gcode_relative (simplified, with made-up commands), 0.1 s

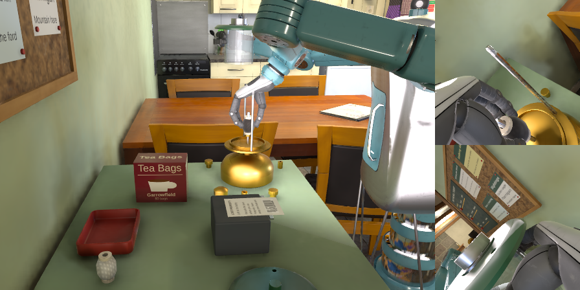R 545 -249 388, -68 73 0, 73 68 0, 90, tips 14 -7 125, 23 99 126, 6 97 126. L 468 -26 169, 0 0 -100, -98 -18 0, 27, tips 15 -24 124, 24 -66 125, 6 -66 125. Base. Camera 312 959 441, 23 -92 -32, -97 -24 0

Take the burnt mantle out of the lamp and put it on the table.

T1 G91 G1 X0.0 Y0.0 Z0.0 A0.0 B0.0 C0.0 S74.6
T2 G91 G1 X0.2 Y0.0 Z7.8 A0.0 B0.0 C0.0 S11.7
T2 M100 (thumb) 0.1 -1.0 -0.3
T2 M100 (middle) 0.0 1.1 0.5
